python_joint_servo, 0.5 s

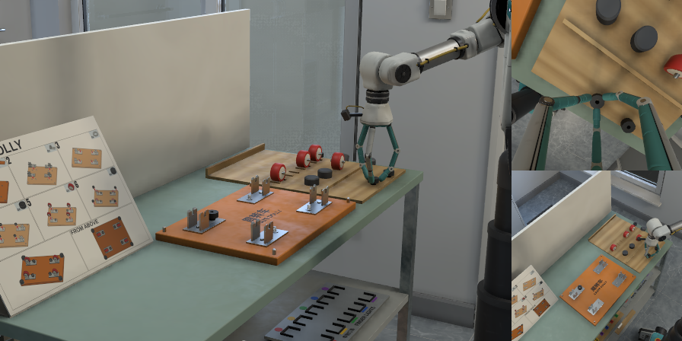R joints -20 79 -8 130 63 -76 143, 341 -426 29, 0 0 -100, -18 -98 0, 24, tips 0 -18 199, 17 10 199, -16 9 199. Torso joints 469. Base. Camera 143 1662 636, 23 -93 -27, -97 -24 0
arm.servo_j([-0.354, 1.379, -0.140, 2.270, 1.091, -1.325, 2.495])
arm.gripper.move(0.024)
arm.move_thumb(0.000, -0.018, 0.199)
arm.move_index(0.017, 0.010, 0.199)
arm.move_middle(-0.016, 0.009, 0.199)
torso.move(0.469)
base.move(0.000, 0.000, 0.000)

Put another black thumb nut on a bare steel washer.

arm.servo_j([-0.403, 1.449, -0.054, 2.311, 1.161, -1.320, 2.453])
arm.gripper.move(0.008)
arm.move_thumb(0.000, -0.009, 0.195)
arm.move_index(0.003, 0.002, 0.194)
arm.move_middle(-0.003, 0.002, 0.195)
